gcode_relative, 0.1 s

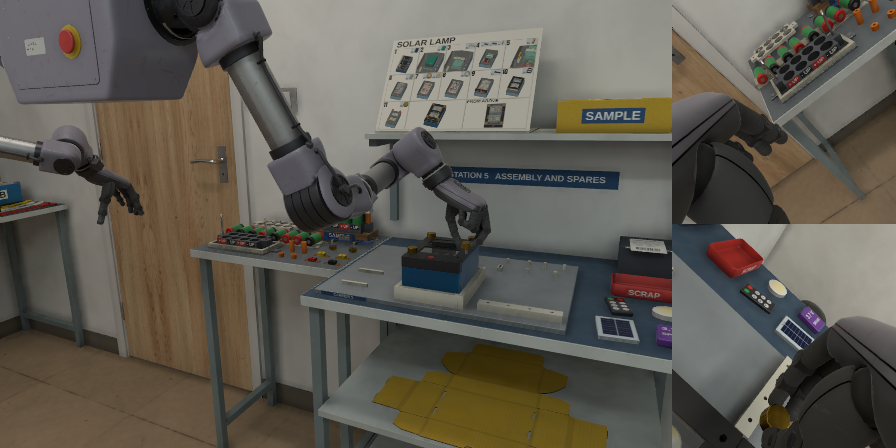R 441 -512 157, 0 0 -100, 18 -98 0, 14, tips 14 32 124, 22 62 125, 5 60 125, -12 43 56, -28 40 51. L 275 360 178, 0 0 -100, -100 0 0, 96, tips 15 12 123, 26 -105 124, 5 -106 125, -16 -106 122, -40 -102 103. Base. Camera -596 -771 451, 85 47 -23, 48 -88 -3

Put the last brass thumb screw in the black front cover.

T1 G91 G1 X3.7 Y5.5 Z-7.2 A-0.1 B0.1 C1.2 S0.0
T1 M100 (thumb) -0.3 -2.9 0.9
T1 M100 (index) 0.5 1.1 0.6
T1 M100 (middle) 0.0 1.4 0.8
